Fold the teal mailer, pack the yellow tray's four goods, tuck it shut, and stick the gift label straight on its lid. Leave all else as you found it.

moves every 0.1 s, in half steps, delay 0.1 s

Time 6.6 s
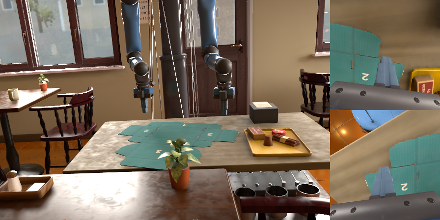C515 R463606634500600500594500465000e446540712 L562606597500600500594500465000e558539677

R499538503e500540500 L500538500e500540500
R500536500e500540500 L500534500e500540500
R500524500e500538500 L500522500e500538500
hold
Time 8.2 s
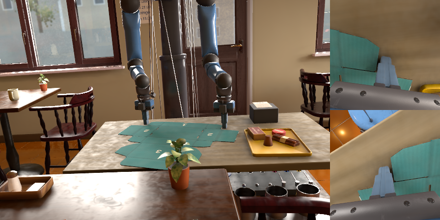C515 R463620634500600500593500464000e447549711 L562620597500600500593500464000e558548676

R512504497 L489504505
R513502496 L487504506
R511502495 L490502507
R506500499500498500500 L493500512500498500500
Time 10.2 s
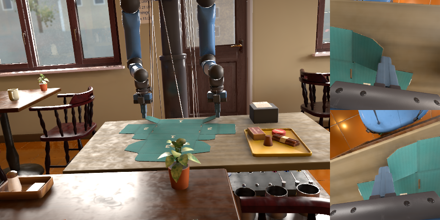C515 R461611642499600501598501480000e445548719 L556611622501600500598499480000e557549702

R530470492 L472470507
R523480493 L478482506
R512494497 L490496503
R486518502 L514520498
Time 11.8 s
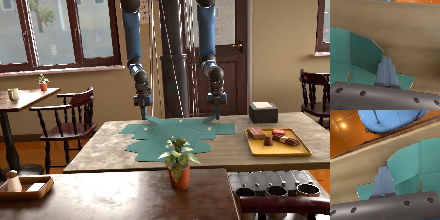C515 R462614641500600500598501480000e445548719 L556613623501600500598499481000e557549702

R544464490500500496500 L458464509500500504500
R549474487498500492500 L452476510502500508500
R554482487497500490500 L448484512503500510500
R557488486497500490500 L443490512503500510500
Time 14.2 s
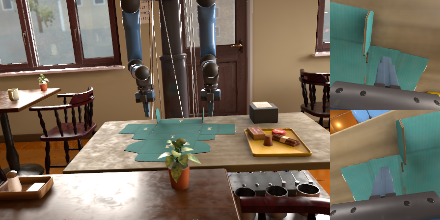C515 R463609622504600500598496480000e449550701 L547609606497600501598503480000e556550685

R442516388 L507516377
R443516390499500503500 L508516378498500496500
R445516395499500503500 L509514380
R453512412500500504500 L508510401
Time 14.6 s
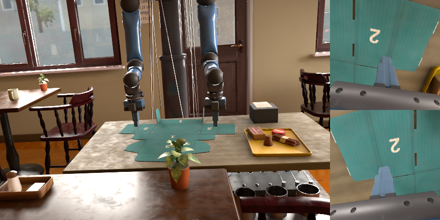C515 R451613598502600501598499480000e449547677 L549613578499600501598501480000e555542656

R466508434 L505508427497500499500
R484504466 L502504463
R496500491 L500498491
hold
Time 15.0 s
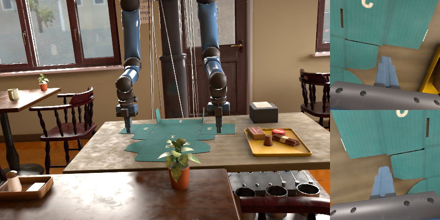C515 R446615589500600501598500480000e448544667 L550615568500600500598500480000e554537646

hold
hold
hold
L499504498
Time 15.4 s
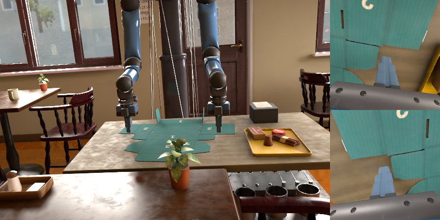C515 R446615589500600500598500480000e448544668 L550614568500600500598500480000e554537646

R502500499 L499504498
hold
hold
hold
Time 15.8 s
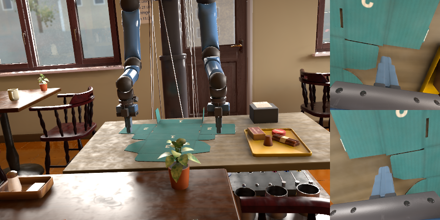C515 R446615589500600500598500480000e448544668 L550615568500600500598500480000e554536646

hold
R500516500 L498516501
R501532502 L496532500
R501530502 L496530500
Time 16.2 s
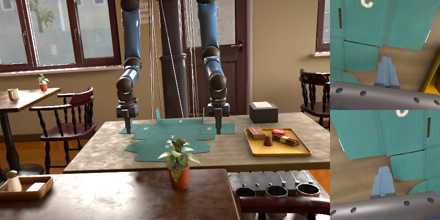C515 R446618589500600501598500480000e448544667 L549619568500600500598500480000e554536644

R500520500 L498518501
R504510498 L496508502
R508504498 L492504502
R513504498 L488504503502500499500
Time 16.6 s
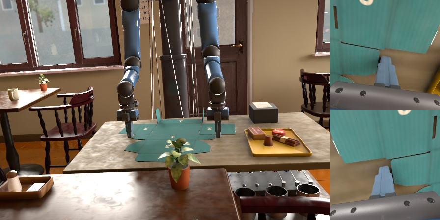C515 R447620589500600500598500480000e448544666 L549620568500600500598500480000e553535643

R510502497 L490502503
R508496498 L494496501
R506486499 L496488500
R506474499 L494476501
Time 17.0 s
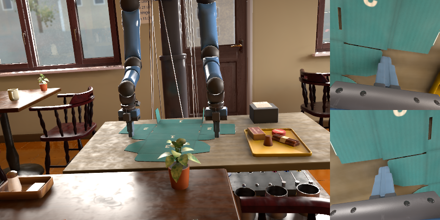C515 R448619589499600501598501480000e449544667 L548619568501600500598499480000e553535644

R510464497 L489466505
R516460497 L483460506
R522460496 L478460506
R527464496 L472464507
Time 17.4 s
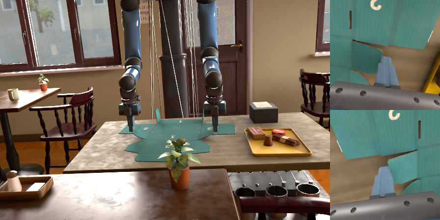C515 R450611588499600501598501480000e450544667 L545611569501600500598499480000e552537647

R529470495 L472472507
R522482496 L478484504
hold
R487518502 L513520498
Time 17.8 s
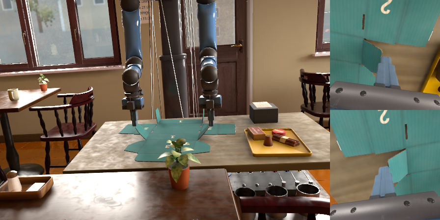C515 R454606587499600500598501480000e451544667 L542606570501600500598499480000e551538648

R466542507 L534542493
R464564508 L534562493
R472568507 L526566494
R484542503 L517542498
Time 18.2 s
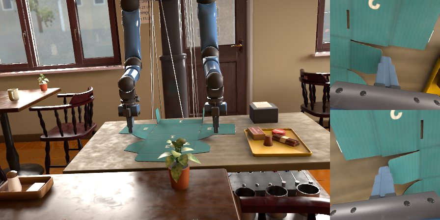C515 R447619589500600501598500480000e449544667 L548619568500600501598500480000e553535644

L507512501
hold
R501498502
hold
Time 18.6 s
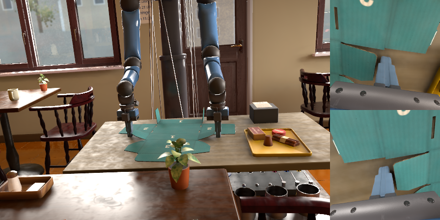C515 R447620589500600500598500480000e448544667 L549620568500600500598500480000e554535643

hold
hold
hold
L500498500
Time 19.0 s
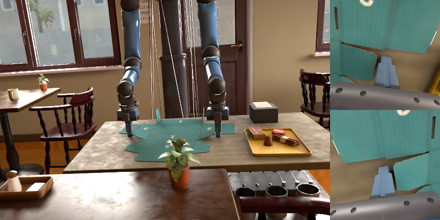C515 R447620589500600500598500480000e448544667 L549620568500600500598500480000e554535644

hold
hold
hold
R508490498 L492490502
R518480496 L482478504
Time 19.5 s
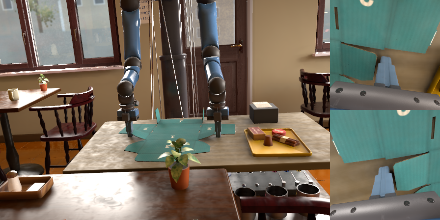C515 R447620589500600500598500480000e449544667 L549620568500600500598500480000e553535644

R522468496 L476466505
R526458494 L472458507
R535458494499500498500 L464460508499500503500
R542466491497500495500 L458468509501500506500
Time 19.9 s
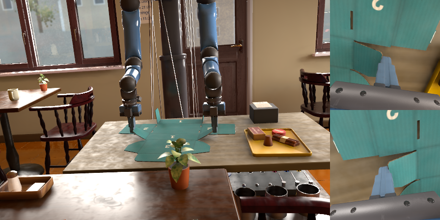C515 R452612588500600500598500480000e450544667 L544612569501600500598499480000e552537648

R548476490498500492500 L452478510502500508500
R552484488500500491500 L447486510502500508500
R556490487497500490500 L443492510503500510500
R561498488497500488500 L438498514503498512500
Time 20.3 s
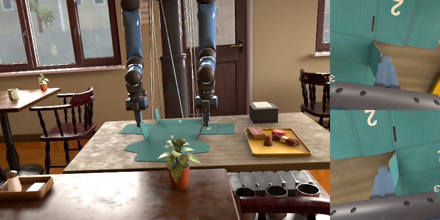C515 R462607585505600499598495480000e452543665 L533607571495600501598505480000e549538649

R557512490498500487500 L443512514503500512500
R548524490498500487500 L452524512503500512500
R540534492497500488500 L461534507502500513500
R531540494497500490500 L469542506502500513500
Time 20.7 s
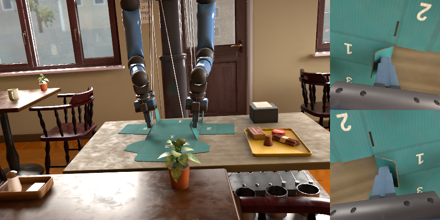C515 R474610583514599497597486480000e455542663 L521610574487599503597514481000e547538649

R518538496497500490500 L481538502503500510500
R510530497498500492500 L489530501501500506500
R504518498 L496518500500500504500
R498502501 L501502502
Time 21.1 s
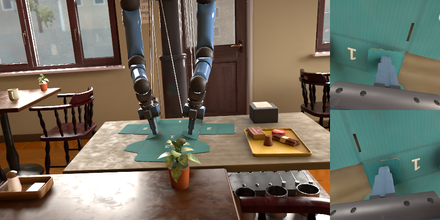C515 R478618582520598496596479480000e455541661 L517618574480598504596520481000e546536646

R490476503500500504500 L511474499499500494500
R478452504502500513500 L522452496498500487500
R458444509503500516500 L542446491497500484500
R441454515503500516500 L561454488497500484500
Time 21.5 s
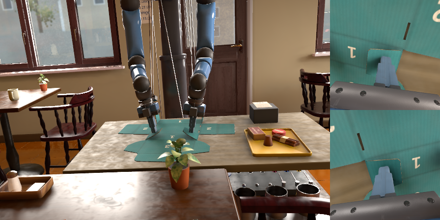C515 R475611583515599497597485481000e454543664 L521611574486599503597515481000e547538649

R434476514504500513500 L566474486498500486500
R437494517503500512500 L561494493498500487500
R458504538503500510500 L544500517499500494500
R483504561502500508500 L526498545501500502500
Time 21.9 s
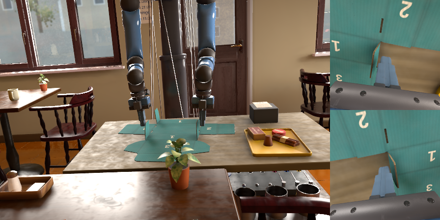C515 R461607587505600499598495480000e452545669 L534607572495600501598505480000e550539651

R498504592502500508500 L523496576501500506500
R506502615501500506500 L516496594500500509500
R517502623 L480502587502500514500
R523504622 L438510570505500520500
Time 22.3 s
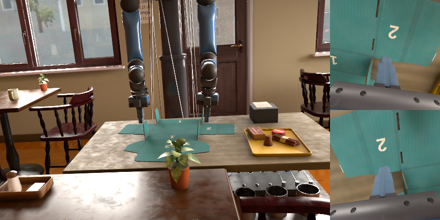C515 R461608608500600499598500480000e450550691 L538606589490599502598510481000e554547669

R524506619 L411518550507500523500
R525506617 L397522536506500526500
R526506619 L395522530506500526500
R528504618 L395520530505500524500
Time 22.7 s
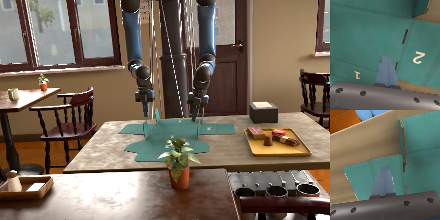C515 R466608635500600499598500480000e444548715 L518610599472596506594528481000e552548674

R538504611 L396516532505500524500
R549504594 L398516531505500524500
R558504547 L414514524503500521500
R558504501 L436512515503500516500
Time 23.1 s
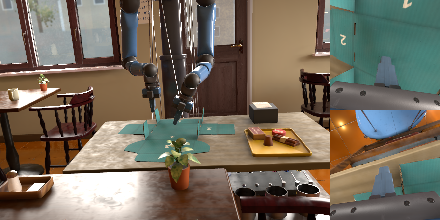C515 R475609657499600499598500480000e433545724 L496614606456590509588545482000e549548674

R540504487 L466508507503500510500
hold
R504498498
hold
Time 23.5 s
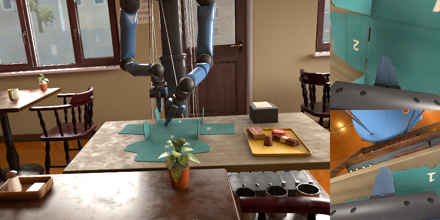C515 R482610656500600500598500480000e434546720 L489615608451587510585550483000e549548674

hold
hold
L499500498
R500500500
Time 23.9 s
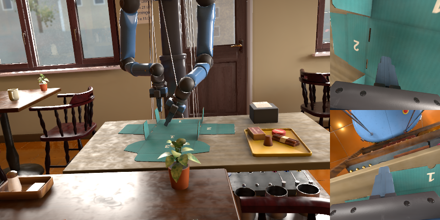C515 R482610656500600500598500480000e434546720 L489615608451587510585550483000e549548674

hold
hold
R496498495 L498516501
R493500490 L496532500
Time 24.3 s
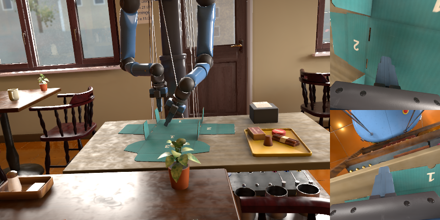C515 R482610656500600500598500480000e434546720 L489616608451587510585550483000e548547674

R494500487 L496534500
R495500489 L499528498
R493498486 L500528500
R495496480 L500526500499498498500
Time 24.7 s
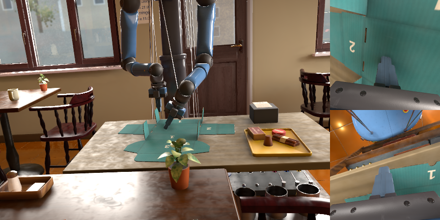C515 R480609654500600500598500480000e436547719 L489619608450586510584551483000e548547672

R496490478
R496482478
R496478478
R496476473
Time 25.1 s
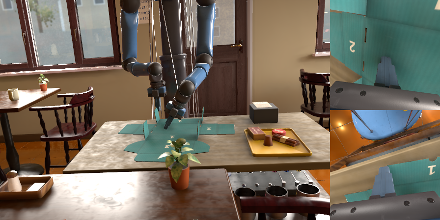C515 R480606650500600500598500480000e438547718 L489619608450586510584551483000e548547672

R493478466
R491480458
R490484452
R490488447
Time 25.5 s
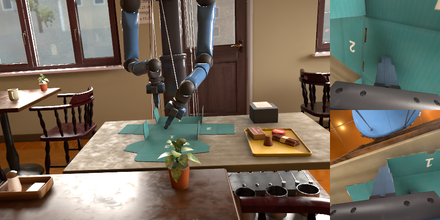C515 R478600645500600500598500480000e442548714 L489619608450586509584551483000e548547672

R490496443
R490502443
R488510443
R487518444
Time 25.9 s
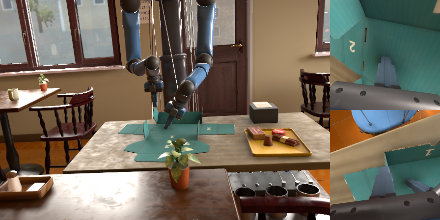C515 R477598634500600499598500480000e446550706 L489619608450586509584551483000e548547672

R487526446
R489528459
R497516499
R506502541
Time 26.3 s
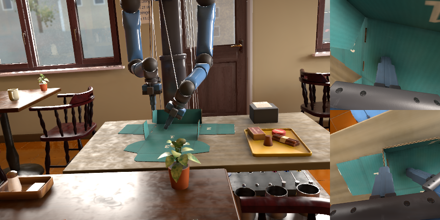C515 R475599625500600499598500480000e448550701 L489619608450586509584551483000e548547672

R511502564
R511510565
R512522563
R505528557
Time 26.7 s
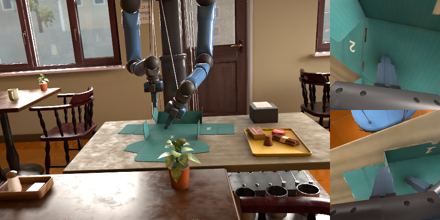C515 R477598639500600499598500480000e443549712 L489619608450586509584551483000e548547672

R473526535
R444520503
R445518440
R457520379
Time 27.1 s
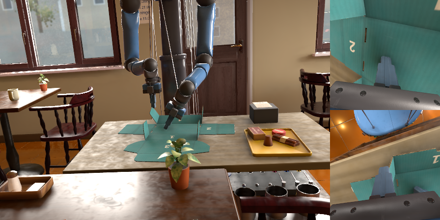C515 R470601644500600500598500480000e443548716 L489619608450586509584551483000e548547672

R469530344
R473540342
R470532346503498501500
R464530346
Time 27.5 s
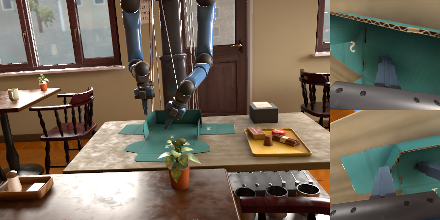C515 R464604613500600500598500480000e451549687 L489619607450586508584551483000e548547672

R467514347
R472512354
R485510367
R500510385
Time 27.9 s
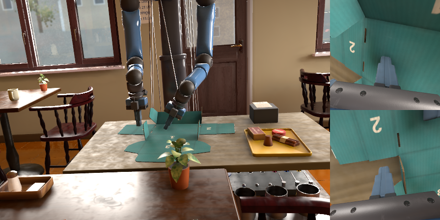C515 R457608581500600500598500481000e452539657 L489619607450586509584551483000e548547672

R521510419
R538508459
R531506485
R513502494
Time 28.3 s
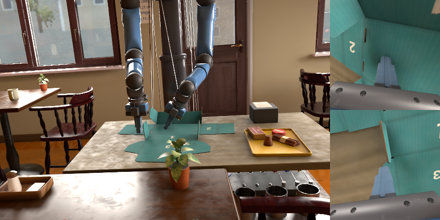C515 R463609568500600500598500481000e455531644 L489619607450586509584551483000e548547672

hold
hold
hold
hold
R500504496
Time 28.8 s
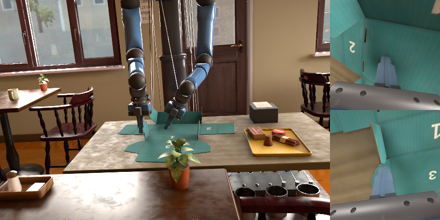C515 R463609568500600500598500481000e455531644 L489619607450586509584551483000e548547672

R499506494
hold
hold
hold
R502504504
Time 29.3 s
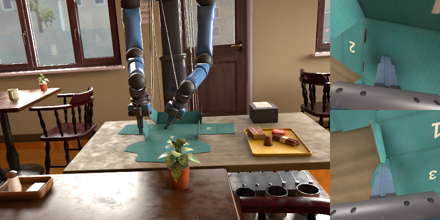C515 R463609567500600500598500481000e455531644 L489619607450586509584551483000e548547672

R503504507502498499500
R504500509
R503494512500498500500
R503488516
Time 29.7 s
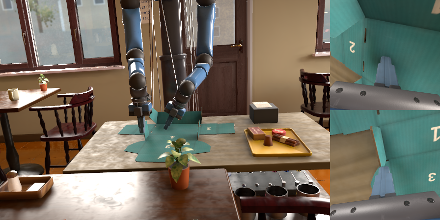C515 R464609569500600500598500482000e455533647 L489619607450586509584551483000e548547672

R503484521
R505482524
R506484531502500499500
R507486539496500500500
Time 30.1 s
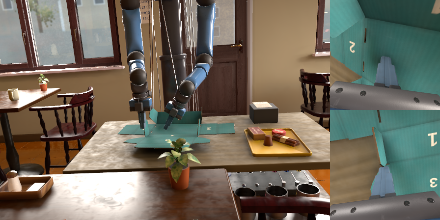C515 R465604573500600498598500482000e455537654 L489619607450586509584551483000e548547672

R508488545488500503500
R509492551485500505500
R508498554482500504500
R507504552481500502500
